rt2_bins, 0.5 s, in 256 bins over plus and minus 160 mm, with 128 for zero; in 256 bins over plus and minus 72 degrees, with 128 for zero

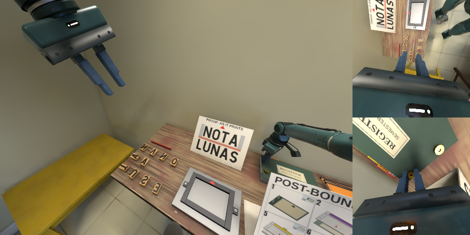R 534 -505 53, 0 0 -100, -47 88 0, 16. L 379 133 513, 16 -33 -93, -75 57 -33, 24. Base. Camera 118 -1 592, 84 -2 -54, -2 -100 0

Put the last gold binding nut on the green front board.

0 128 128 127 128 129 31 255 128 128 128 128 128 128 200 128 128 128
